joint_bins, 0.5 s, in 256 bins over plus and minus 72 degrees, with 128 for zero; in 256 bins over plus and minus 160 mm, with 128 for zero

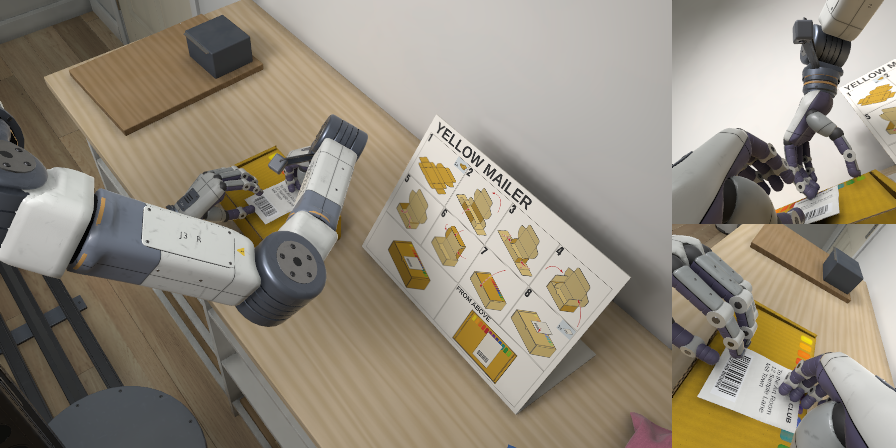R joints 49 26 -66 73 81 -62 -45, 541 -68 949, -11 -7 -99, 17 98 -8, 57, tips 15 11 124, 21 82 125, 4 84 125, -12 83 122, -28 85 109. L joints -5 6 -53 85 71 53 -59, 455 -28 964, 86 -15 -50, -51 -11 -85, 24, tips 15 -27 125, 21 -66 125, 5 -66 125, -12 -67 122, -27 -69 110. Torso joints 900. Base. Camera 72 -798 1907, 38 51 -77, 80 -60 0

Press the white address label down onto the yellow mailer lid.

128 128 128 129 128 128 129 151 128 128 128 128 128 128 128 126 128 128 128 128 128 128 128 123 131 127 134 127 129 127 65 128 128 128 128 128 128 128 128 128 128 128 128 128 128 128 128 128 128 128
